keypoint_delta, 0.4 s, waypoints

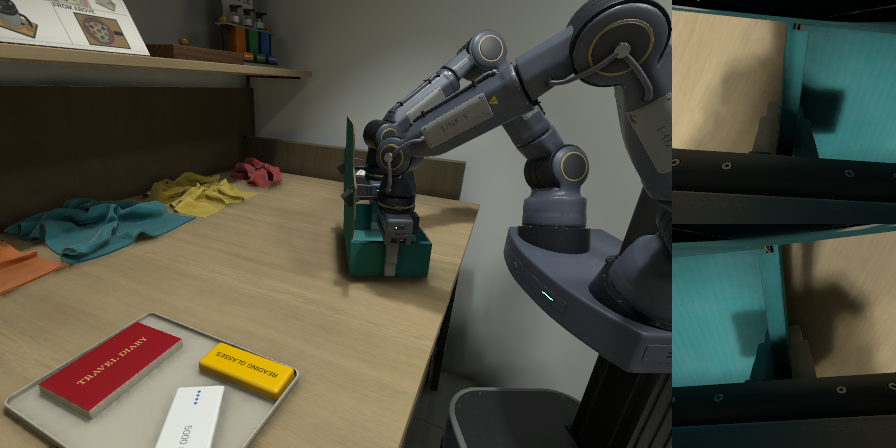R 111 335 864, 0 100 0, -3 0 100, 9. L 118 335 634, 0 100 0, -3 0 100, 9. Base. Camera 363, 1 36 93, 100 -4 0

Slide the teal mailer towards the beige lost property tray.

R500497500500500504500500495 L501498501499500491498500509 B500500500
